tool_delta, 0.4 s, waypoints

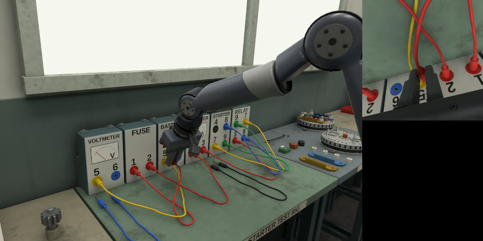R -19 350 763, -27 89 36, -80 0 -60, 12. Base. Camera 423, 1 28 96, 100 -3 0

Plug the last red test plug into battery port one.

R480480466499479498488 B500500500
